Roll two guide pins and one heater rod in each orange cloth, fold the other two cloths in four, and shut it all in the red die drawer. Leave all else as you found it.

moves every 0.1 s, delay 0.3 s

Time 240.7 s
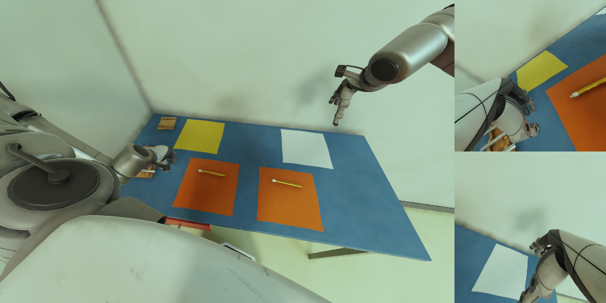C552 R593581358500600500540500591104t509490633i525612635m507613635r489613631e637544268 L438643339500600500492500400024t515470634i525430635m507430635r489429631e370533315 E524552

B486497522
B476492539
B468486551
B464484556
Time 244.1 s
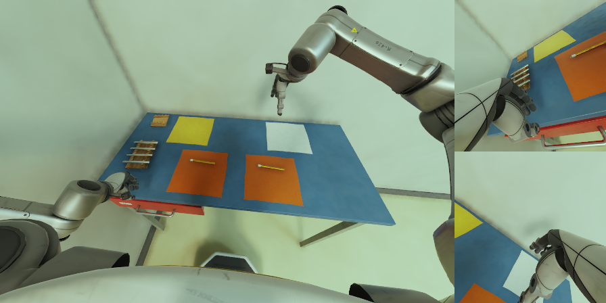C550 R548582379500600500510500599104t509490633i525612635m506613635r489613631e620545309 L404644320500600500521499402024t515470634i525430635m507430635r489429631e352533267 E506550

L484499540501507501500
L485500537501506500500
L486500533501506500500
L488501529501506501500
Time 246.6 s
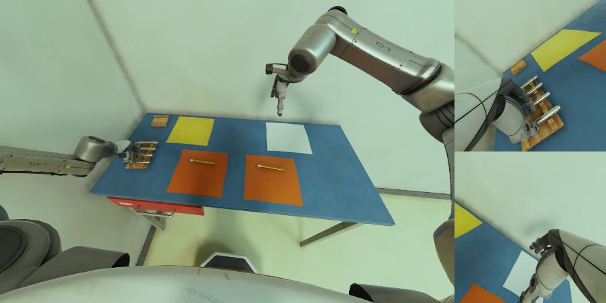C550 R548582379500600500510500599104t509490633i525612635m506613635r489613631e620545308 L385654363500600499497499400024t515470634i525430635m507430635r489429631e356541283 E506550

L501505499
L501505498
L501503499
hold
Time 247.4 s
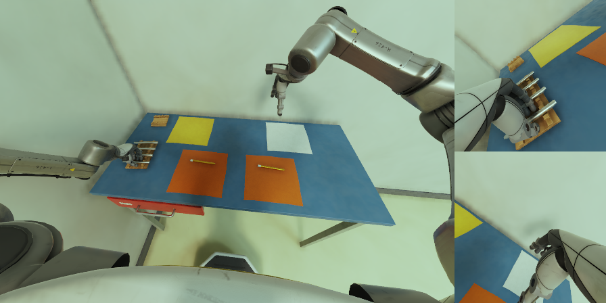C550 R548582379500600500510500599104t509490633i525612635m506613635r489613631e620545308 L385659363500600499497499400023t515470634i525430635m507430635r489429631e357545284 E506550

Li500504500m500505500
Lt501496500i500505500m500505500r500504500
Lt501496500i500504500m500505500r500504500
Li500505500m500505500r500504500
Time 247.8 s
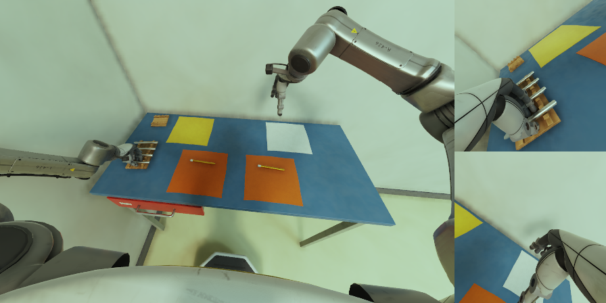C550 R548582379500600500510500599104t509490633i525612635m506613635r489613631e620545308 L385659363500600499497499400017t516466634i525433635m507434635r489431631e357545284 E506550

Lt500501500i500505500r500504500
Li500505500m500500499r500504500
Lt501494499i499502499m499502499r500506500
Lt502485496i499504498m499504498r500506500
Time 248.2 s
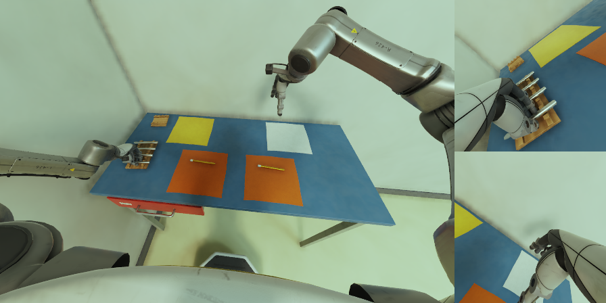C550 R548582379500600500510500599104t509490633i525612635m506613635r489613631e620545308 L385659363500600499497499400010t516464634i525437636m507438636r489436631e357545284 E506550

Lt503478493i498507497m499506498
Lt502479492i499509496m500506497r500503499
Lt502479493i498510496m500507497r500504498
Lt502480493
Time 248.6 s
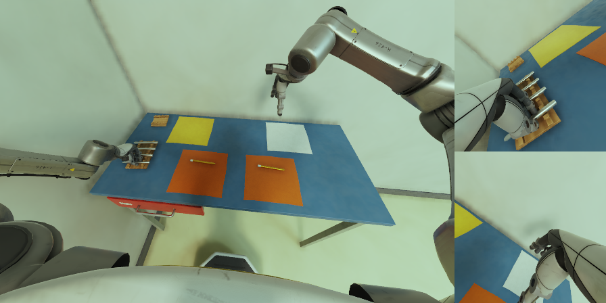C550 R548582379500600500510500599104t509490633i525612635m506613635r489613631e620545308 L385659363500600499497499400008t516463634i525439635m506439635r489441632e357545284 E506550

Lt502480493
Lt502480493i499510496r500503499
Lt502480493
L501495499t502480493
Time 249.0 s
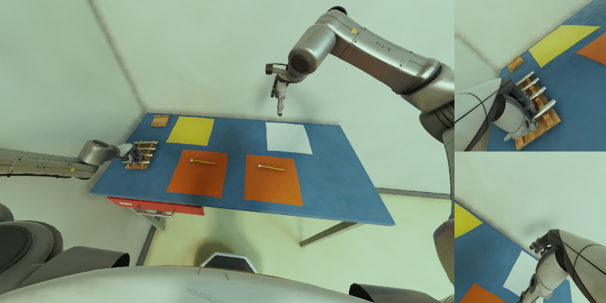C550 R548582379500600500510500599104t509490633i525612635m506613635r489613631e620545308 L385659363500600499497499400007t516462634i524439635m506440635r488441631e357545284 E506550

L501490498t502480493
L504484498t501480493
L508480498t501480493
L519478497t501480493
L537477496t501480493
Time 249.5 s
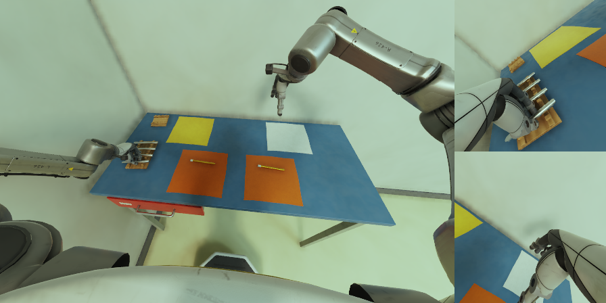C550 R548582379500600500510500599104t509490633i525612635m506613635r489613631e620545308 L385657363500600499497499400007t516462634i525439635m506440635r488441631e357544283 E506550

L549482495500501500500t501480493e511489519
L552491495500502500500t501480493
L552497495500502500500t501480493
L553500495500502500500t501480493
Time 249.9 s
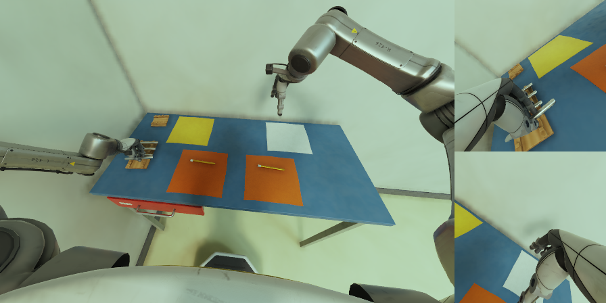C550 R548582379500600500510500599104t509490633i525612635m506613635r489613631e620545308 L396648362500600499497499400007t516462634i525439635m506440635r488441631e357537284 E506550

L554500494500502500500t501480493e519507532
L556500494500503500500t501480493
L556500494500503500500t501480493
L554500495500502500500t501480493r500503499
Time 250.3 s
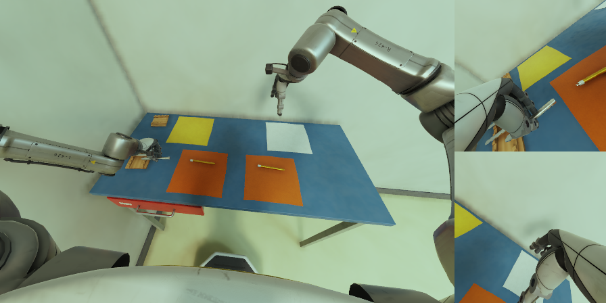C550 R548582379500600500510500599104t509490633i525612635m506613635r489613631e620545308 L418647360500600499494499400007t516462634i525439635m506440635r488441631e362538293 E506550

L551500495500502500500t501480493e529510533
L547501495500503500500t501480493e529508531
L542502495t501480493r501504498e527509527
L537503495500502499500t501480493e524511522
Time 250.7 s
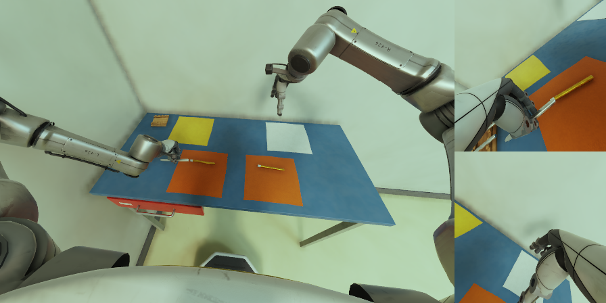C550 R548582379500600500510500599104t509490633i525612635m506613635r489613631e620545308 L441648359500600499491499400007t516462634i525439635m506440635r488441631e371543307 E506550

L533507496t501480493e525512521
L531512496t500480493r500502499e527518520
L526516497t500480493
L519517498t500480493
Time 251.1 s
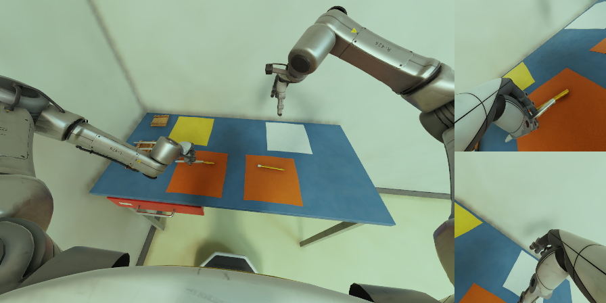C550 R548582379500600500510500599104t509490633i525612635m506613635r489613631e620545308 L458650357500600498487498401007t516462634i525439635m506440635r489442631e382547318 E506550

L510516498t500480493
L504512498t500480493i499509497
L500509498t500480493
L500507499t500480493
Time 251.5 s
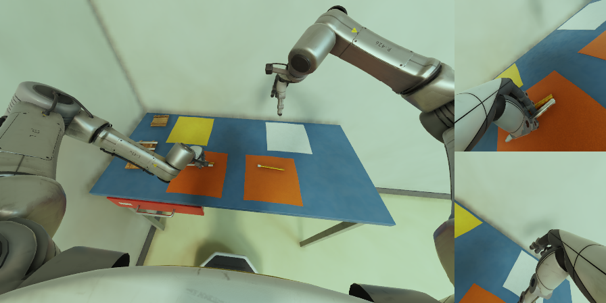C550 R548582379500600500510500599104t509490633i525612635m506613635r489613631e619544308 L468657356500600498487498401007t516462634i525439635m506440635r489442631e391554324 E506550

L500504499t500481493
Lt500481493i498510496
Lt500481493
Lt500481493
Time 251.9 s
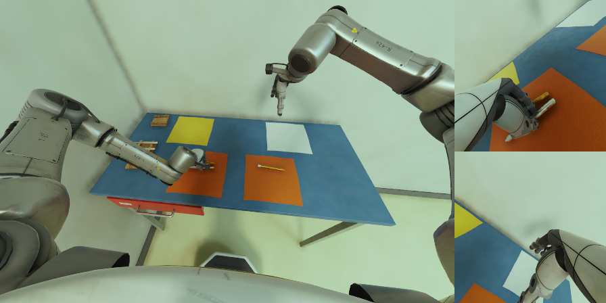C550 R548582379500600500510500599104t509490633i525612635m506613635r489613631e620545308 L469661356500600498487498401007t516462634i525439635m506440635r489442631e393559325 E506550

Lt500481493m500507497
Lt500481493
Lt500481493
L499499499t500481493
Lt500481493
Lt500481493i498509497m499508496
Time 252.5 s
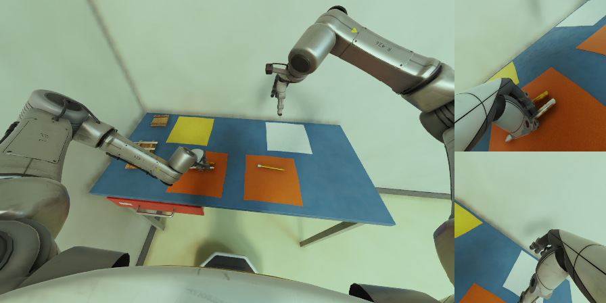C550 R548582379500600500510500599104t509490633i525612635m506613635r489613631e620545308 L468661356500600498487498401007t516462634i525439635m507440636r489442631e393559325 E506550

Lt500481493
Lt500481493
L500499498t500486495i499507497m500506497
Lt500495499i500503499m500502499r500501500
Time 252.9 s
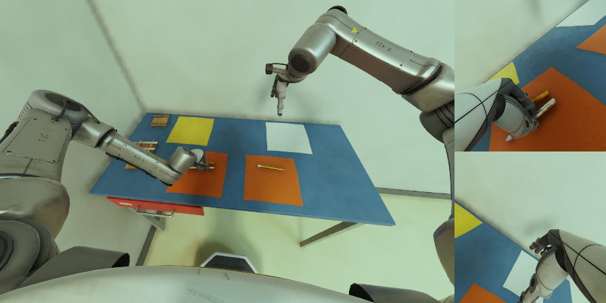C550 R548582379500600500510500599104t509490633i525612635m506613635r489613631e620545308 L468661356500600498487498401007t516462634i525439635m507440636r489442631e392559324 E506550

L500499499t500501500i501500500m500499500r500499500
Li500499500
Li500499500m500499500r500498500
Lt500500499i499498500m500498500r500498500
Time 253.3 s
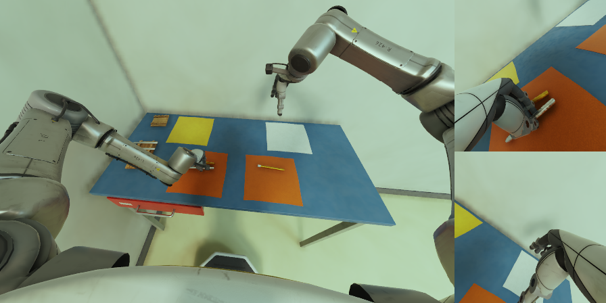C550 R548582379500600500510500599104t509490633i525612635m506613635r489613631e620545308 L468661356500600498487498401007t516463634i525438635m507440636r489442631e392559324 E506550

Lt499503500i500496500m500496500r500496500
Lt499506500i500494500m500493500r500491500
Lt499504501
Lt500502500r500494500
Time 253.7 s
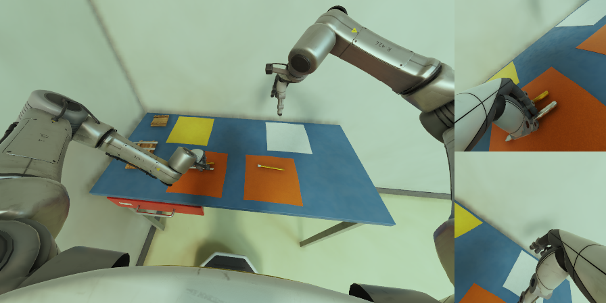C550 R548582379500600500510500599104t509490633i525612635m506613635r489613631e620545308 L468661356500600498487499401010t516463634i525437635m507438636r489440631e392559324 E506550

hold
hold
L500493499e503492503
L500487499e501489502
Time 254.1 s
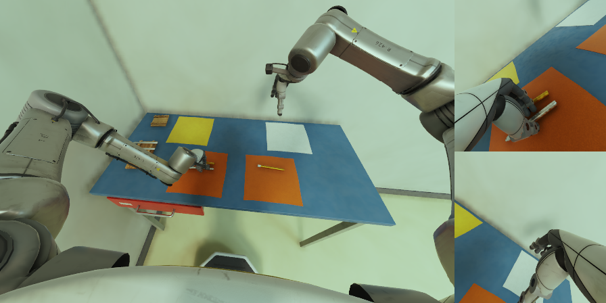C550 R548582379500600500510500599104t509490633i525612635m506613635r489613631e620545308 L468661356500600498487498401021t515468634i525431635m507431636r489431631e392559324 E506550

L500483499e500488501
L496480499t500501500i500499500m500499500r500498500
L482477503
L466475507t500502500i500498500m500498500
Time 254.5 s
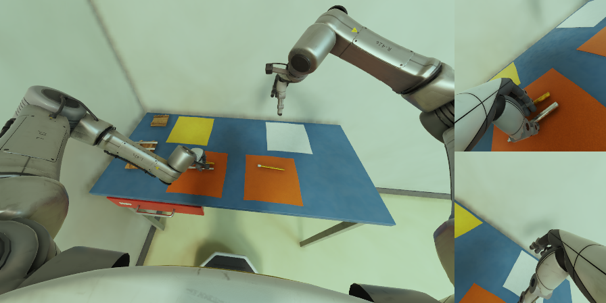C550 R548582379500600500510500599104t509490633i525612635m506613635r489613631e620544308 L468659356500600499487499401020t516468634i525431635m507431636r489431631e392556325 E506550

L457481508i500499500e471476477
L455490508500499500500e474480478
L454495509500498501500
L453497510500498501500
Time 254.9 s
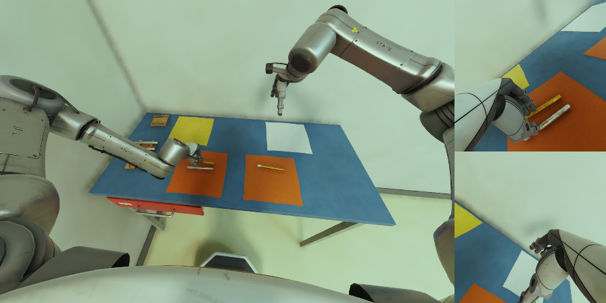C550 R548582379500600500510500599104t509490633i525612635m506613635r489613631e619544308 L460649358500600499487499401022t515469634i525430635m507430636r489429631e385548320 E506550

L451498510500497500500
L450498510500497500500e481491477
L450497510500498500500e484489479
L450497510500498500500e486492480
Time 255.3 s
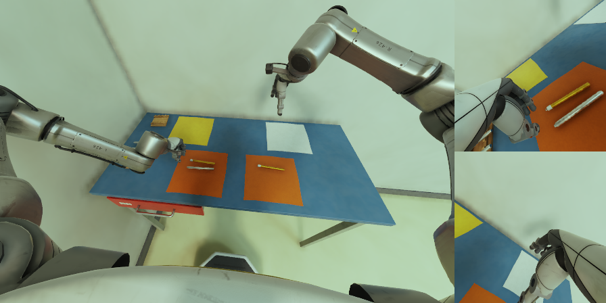C550 R548582379500600500510500599104t509490633i525612635m506613635r489613631e620545308 L441647362500600499489499401024t515470634i525429635m507429636r489429631e374541309 E506550

L452498509500498500500e489495483
L455499509500498501500
L459498509500497501500
L462499507
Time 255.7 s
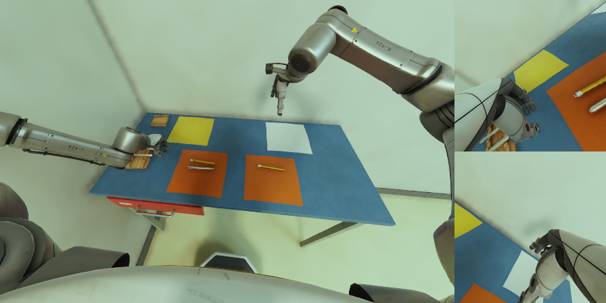C550 R548582379500600500510500599104t509490633i525612635m506613635r489613631e620545308 L419646367501600498493498400024t515470634i525429635m507429636r489429631e366538299 E506550

L467499506500498500500
L471500505
L475504504
L478509504
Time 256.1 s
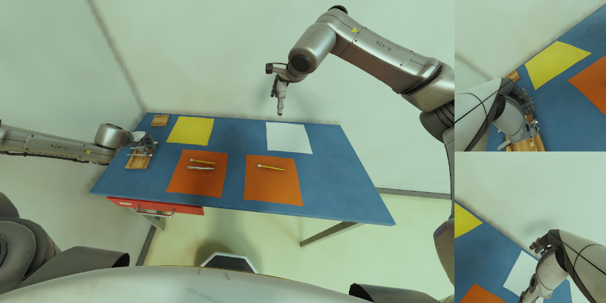C550 R548582379500600500510500599104t509490633i525612635m506613635r489613631e620544308 L401646371500600498496498400024t515470634i525429635m507429636r489429631e362536292 E506550

L482512504
L485512502
L491507501
L497502499
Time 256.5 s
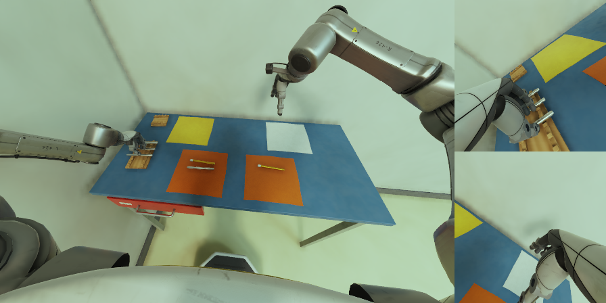C550 R548582379500600500510500599104t509490633i525612635m506613635r489613631e620544308 L389648374501600498497498400024t515470634i525429635m507429636r489429631e360538290 E506550

hold
hold
hold
hold
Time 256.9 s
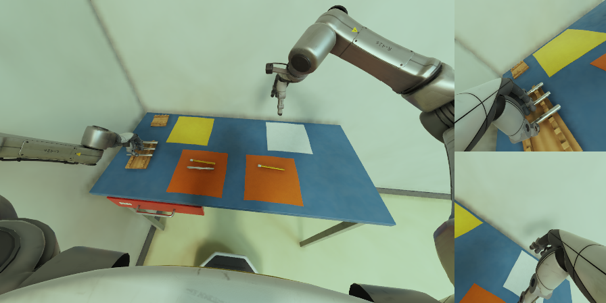C550 R548582379500600500510500599104t509490633i525612635m506613635r489613631e620544308 L385652374501600498497498400024t515470634i525429635m507429636r489429631e360541290 E506550

L501499499
L502498499
L502498499
hold
hold
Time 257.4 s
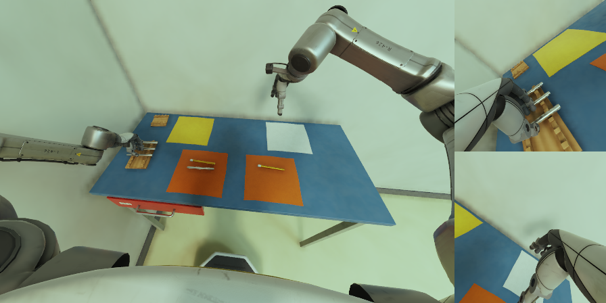C550 R548582379500600500510500599104t509490633i525612635m506613635r489613631e620544308 L385652374501600498497498400024t515470634i525429635m507429636r489429631e360541290 E506550

L500505499
L500510499
L500511498
L501509499
L501507499
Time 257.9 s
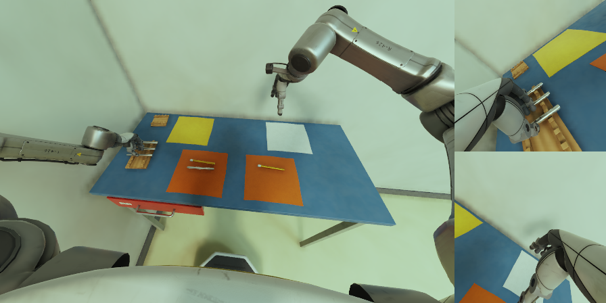C550 R548582379500600500510500599104t509490633i525612635m506613635r489613631e620544308 L385653375500600498497498400024t515470634i525429635m507429636r489429631e360542290 E506550

L501505499
hold
hold
L501499499
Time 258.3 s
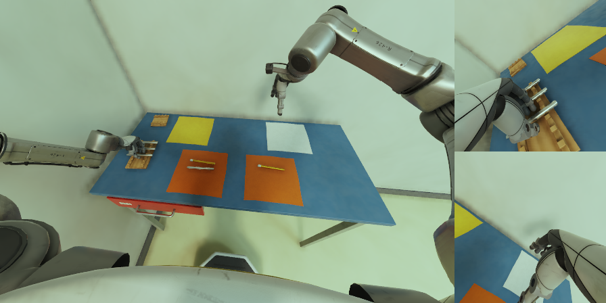C550 R548582379500600500510500599104t509490633i525612635m506613635r489613631e620544308 L385657375500600498497498400024t515470634i525429635m507429636r489429631e360546290 E506550

hold
Lt500499500i500502500m500503500r500501500
Lt501495500i500505500m500506500r500504500
Li500505500
Li500506500m500506500r500504500
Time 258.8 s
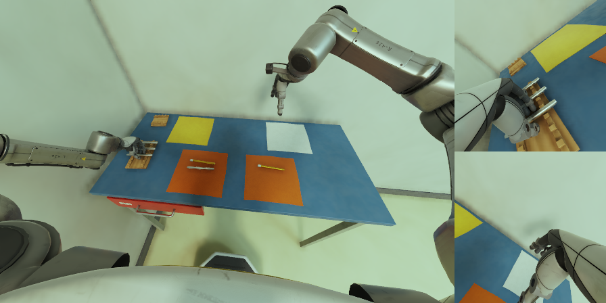C550 R548582379500600500510500599104t509490633i525612635m506613635r489613631e620544308 L385658374500600498497498400024t515470634i525429635m507429636r489429631e360547291 E506550

Lt501497501i500506500m500506500r500504500
Lt500497501i500506500m500506500r500504500
Lt501496500i500506499m500506499r500504500
Lt500499499m500501499r500504500
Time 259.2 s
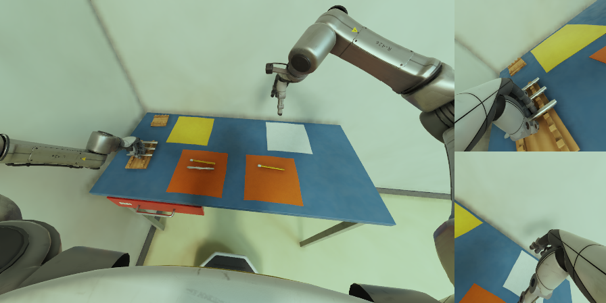C550 R548582379500600500510500599104t509490633i525612635m506613635r489613631e620544308 L385658374500600498497498400014t516465634i525435636m507435636r489433631e360547290 E506550

Lt501490497i499504498m500503498r500506500
Lt502482494i498507497m499504498r500508500
Lt503477492i498510496m499506497
Lt502478492i498511496r500503499
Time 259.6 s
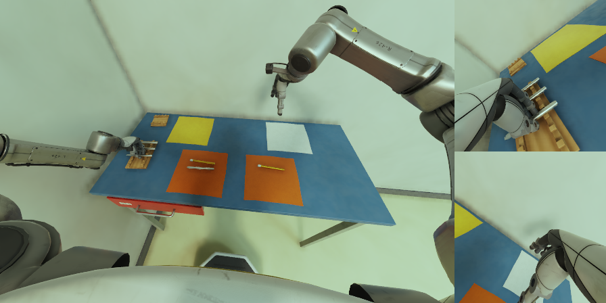C550 R548582379500600500510500599104t509490633i525612635m506613635r489613631e620544308 L385658375500600498497498400009t516465635i525440636m507440636r489438631e360547291 E506550

Lt502479493m500507497r500505498
Lt502479493
Lt502479493r500504498
L501497498t502479493
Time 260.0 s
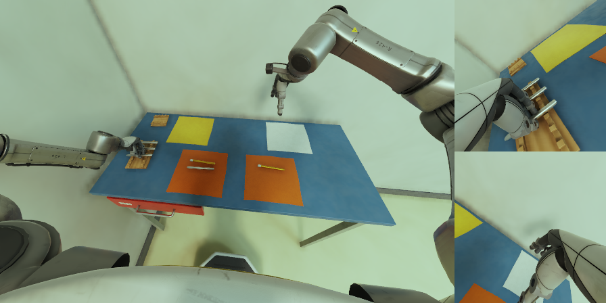C550 R548582379500600500510500599104t509490633i525612635m506613635r489613631e620544308 L385658375500600498497498400007t516463634i525440635m506440635r489441632e360547290 E506550

L501492498t502479493e502494503
L502487499t502479493e503487504
L505481499t502479492m499506497
L512478499t502479492r500503499
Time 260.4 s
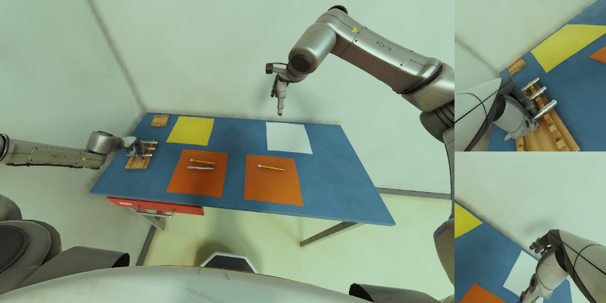C550 R548582379500600500510500599104t509490633i525612635m506613635r489613631e620544308 L385658374500600498497498400007t516463634i525440635m507440636r489441632e360547290 E506550

L529477499t502479492
L545480499t501480492m500506497
L552487499500502500500t501480492
L553495499500503500500t501480493e517499526
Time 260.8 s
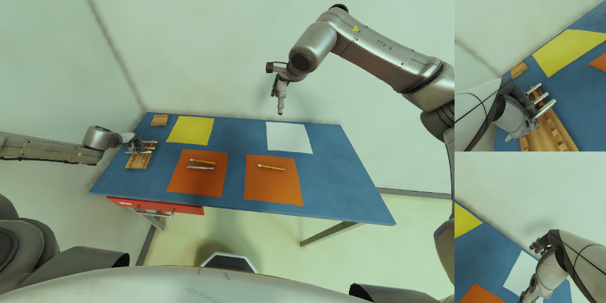C550 R548581379500600500510500599104t509490633i525612635m506613635r489613631e620544308 L387651375501600498497498400007t516463634i525440636m506440636r489442631e361540291 E506550

L554499499500503500500t501480493
L555499500500503500500t501480493
L556501499500503500500t501480493
L557500499500503500500t501479493e527507531
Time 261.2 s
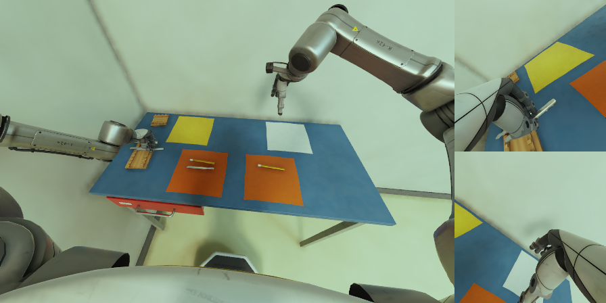C550 R548582379500600500510500599104t509490633i525612635m506613635r489613631e620545308 L410647375500600498494498400007t516463634i525440636m506440636r489442631e367537300 E506550

L555500498500503500500t501480493e528506530
L553499499500504500500t501480493e530506529
L550500499500504500500t501480493e530508527
L546501499501503500500t501480493e530508525
